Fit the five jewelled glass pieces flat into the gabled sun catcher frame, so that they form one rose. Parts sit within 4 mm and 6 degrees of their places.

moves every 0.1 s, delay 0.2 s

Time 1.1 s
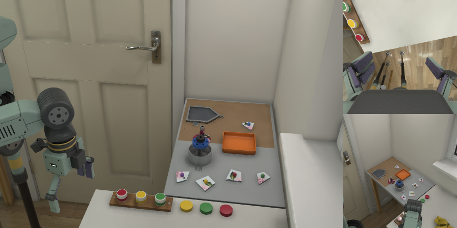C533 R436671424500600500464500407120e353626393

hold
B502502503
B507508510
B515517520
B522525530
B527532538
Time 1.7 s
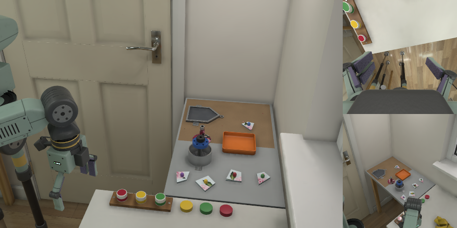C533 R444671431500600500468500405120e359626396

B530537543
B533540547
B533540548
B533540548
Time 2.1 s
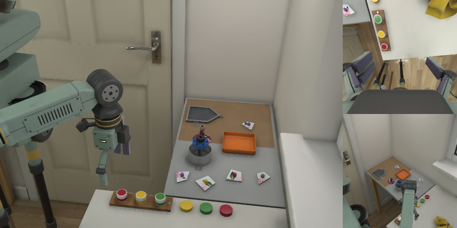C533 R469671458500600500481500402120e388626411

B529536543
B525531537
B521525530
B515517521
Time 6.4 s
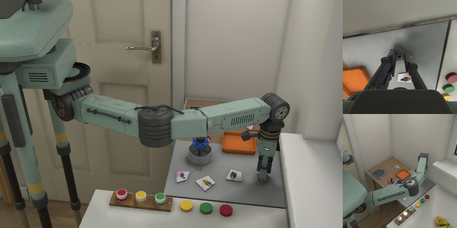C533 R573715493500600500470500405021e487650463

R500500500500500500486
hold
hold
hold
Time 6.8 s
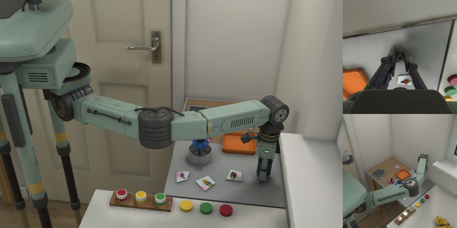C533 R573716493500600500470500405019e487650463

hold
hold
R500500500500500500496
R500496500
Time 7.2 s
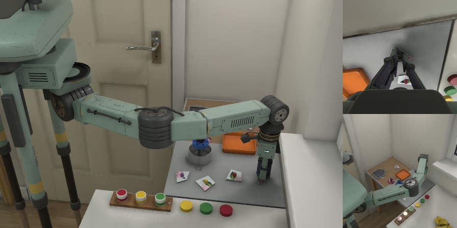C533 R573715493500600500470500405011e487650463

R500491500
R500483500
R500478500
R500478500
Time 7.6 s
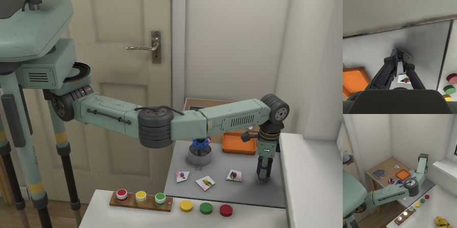C533 R573713493500600500470500405011e487648464

R500484500
R500493500
hold
hold
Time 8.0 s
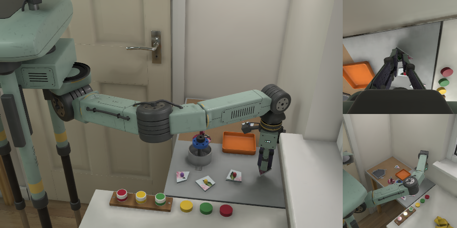C533 R573705493500600500470500405011e487645464

R498500507500501500500
R494500516500502500500
R489499531500508500500
R484499543500514500500
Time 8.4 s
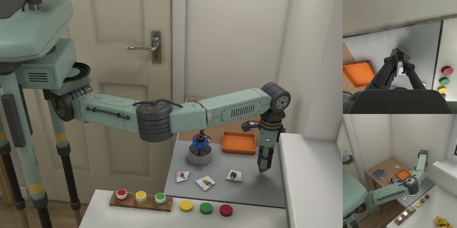C533 R572705496500600500469500405010e487644464

R481500553500520501500e504487510
R479500558500525501500e507487514
R478499561500528500500
R477500561500528500500
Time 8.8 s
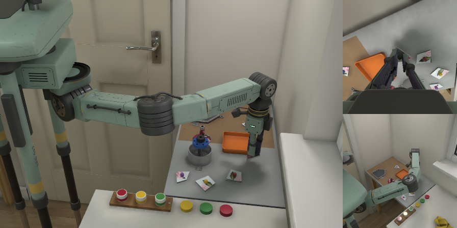C533 R563705521500600499440500420010e489640468

R477500560501528500500
R478500560501528501500
R478499561501528501500
R478499560500527500500
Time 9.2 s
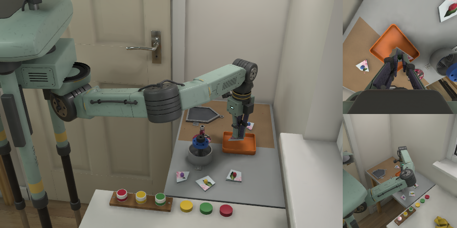C533 R554705543500600499415500447010e493636477

R477500560500528500500
R478500560500528500500
R479502557501526500500e514506534
R480504555501524500500e513509534
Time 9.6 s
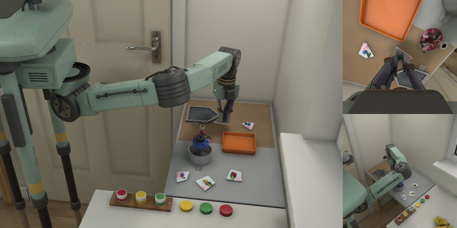C533 R545705568500600499401499484010e499632492

R484509544500517500500e510508530
R488513533500509500500e507506525
R493514518
R497512506501501500500
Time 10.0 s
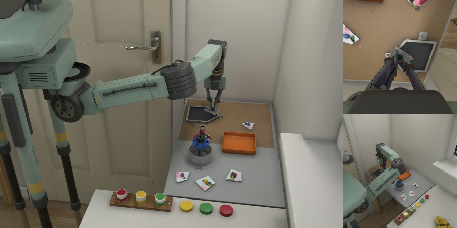C533 R538708588499600499400499509010e503636505

R499507501
hold
R501500500
hold
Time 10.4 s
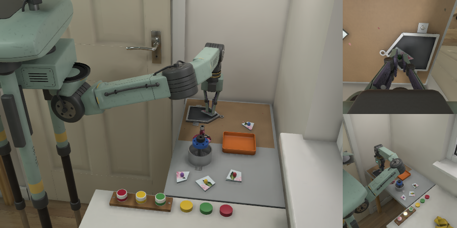C533 R537712589499600500401499510010e504637506

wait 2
R500500500
R499502500
R499503499
R500504499500499499500
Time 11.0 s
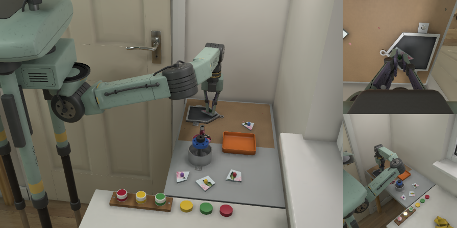C533 R537712589499600500401499510010e504638506

R501505500
R501505500500500500500
R502503500
R502502500
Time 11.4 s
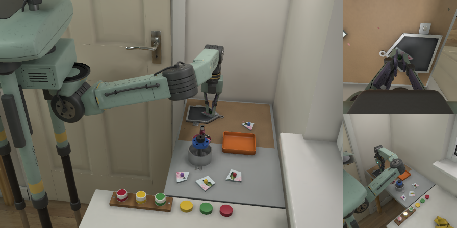C533 R537714589500600500400500509010e504638506

R501502500
hold
hold
R500500500500500500510
R500499500500500500509
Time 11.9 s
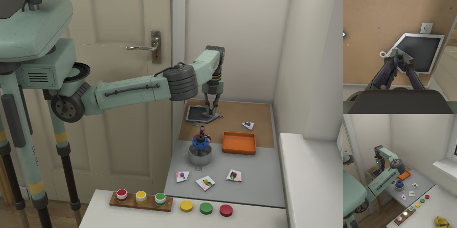C533 R538715589500600500400500509010e504639507

hold
hold
hold
R500499500
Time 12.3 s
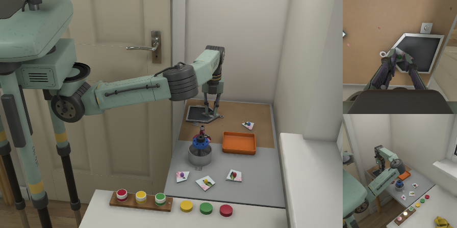C533 R538714589500600500400500509020e504639507

R500493500
R499484498
R497470490500501500500
R493459480500502500518
R487462463500504500500e487489462
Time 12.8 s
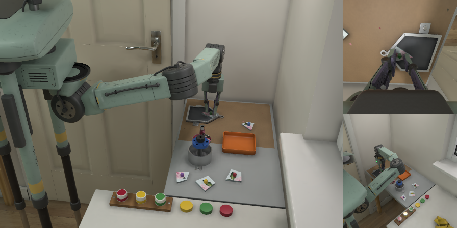C533 R537710589500600500400500510020e503635505

R482470448500505500500e483498447
R480480439500506501500e480508440
R479485437499506501500e474506441
R479489438499506501500
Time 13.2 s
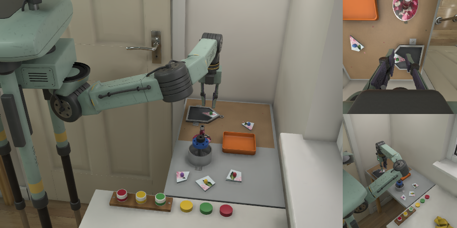C533 R530694568501600500401501517038e496633484

R478489437499506501500
R478489437500506501500
R478488436500507501500
R479489437499507501500
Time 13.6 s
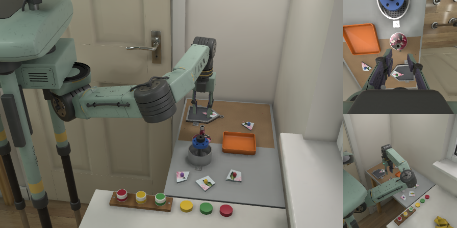C533 R523690545501600500403501524038e480632461

R479489437499506501500
R478492436500506501500
R479497438500506501500
R481514444499506501500e448508476
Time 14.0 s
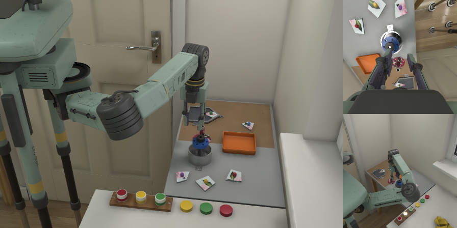C533 R514685519501600500406501533038e457633444

R485530455499505501500e458512482
R490540471499504501500
R495538486500503500500
R498528496
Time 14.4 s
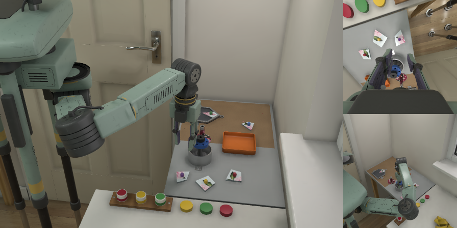C533 R507693497500600500409500541038e440639435

R499517499
R500508500
hold
hold
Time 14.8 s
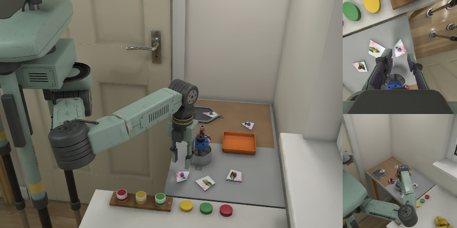C533 R506703495500600500410500543038e439643434

hold
R500507500500500500484
R500515500
R500523500
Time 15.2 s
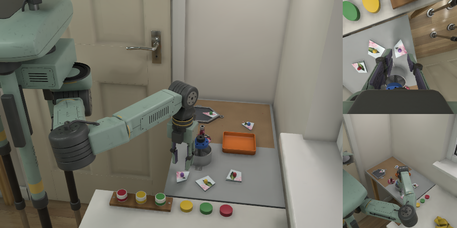C533 R506705495500600500410500543037e439643434

R500526501
R500520501
R500512500
R499506499
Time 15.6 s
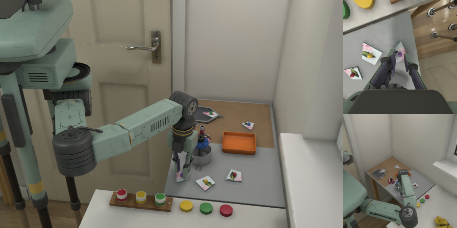C533 R506715495500600500410500543022e440648434

hold
R500500500
R500500500500500500485
R500500500
hold
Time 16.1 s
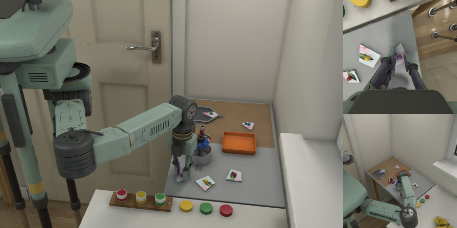C533 R506716495500600500410500543022e440648433

hold
hold
hold
R500499500
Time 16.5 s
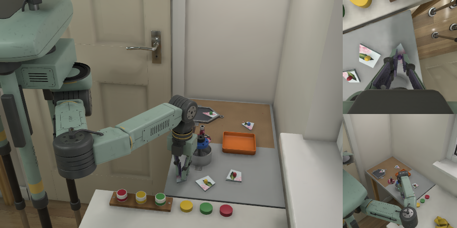C533 R506716495500600500410500543011e440648433

R500496500
R500491500
R500483500
R500478500
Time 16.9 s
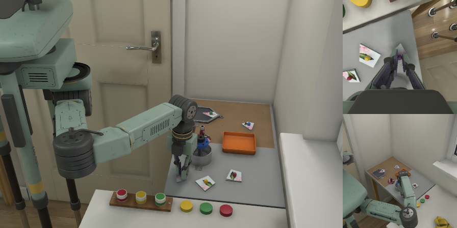C533 R506715495500600500410500543011e439647434

R500479500
R500484500
R500492500
R500498500
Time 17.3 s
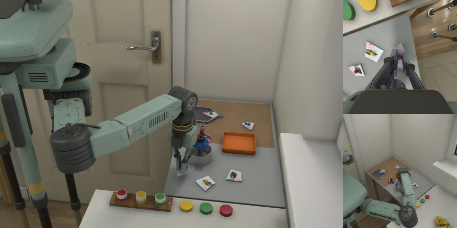C533 R506706495501600500410500543011e439643434

hold
hold
R501493500
R501483502500498500500
R502468506500493500500
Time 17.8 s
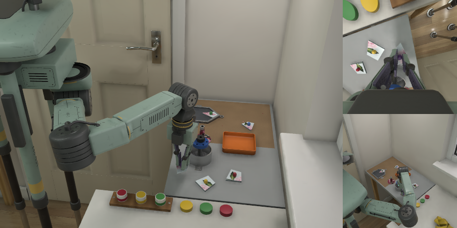C533 R506705495500600500410500543011e439643434

R503458514500487500500
R507460530500481501500
R512469546500475501500
R515484557500472501500
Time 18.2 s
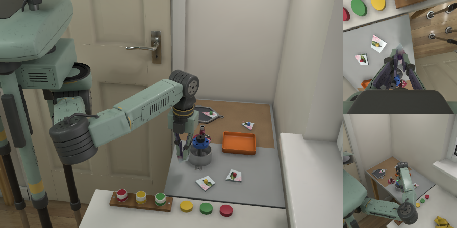C533 R507691499501600500405501531011e444636437

R516497560500472500500
R516504563500472500500
R516506563501472499500
R516506563501472499500
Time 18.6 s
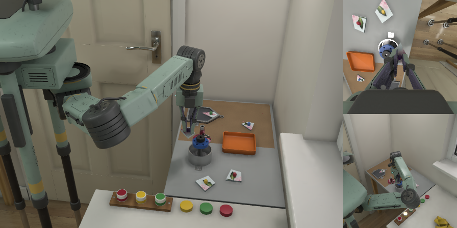C533 R513685523499600499400499491011e467634450

R515506561501473499500
R515507563501472500500
R516507563501472500500
R517507563501471499500
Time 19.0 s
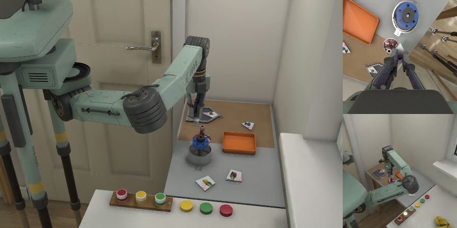C533 R519688549499600499412499453011e488636469

R517507562501471499500
R516509561501472499500
R515514558501474499500
R513525552501477499500
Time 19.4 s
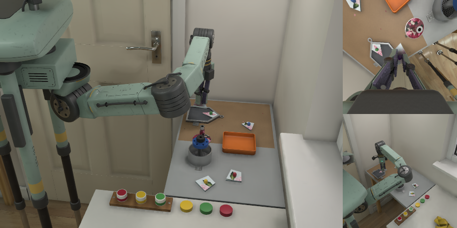C533 R526691576499600499439499421011e501639493

R512535543501481499500
R508538526501488499500
R504535511
R502527502
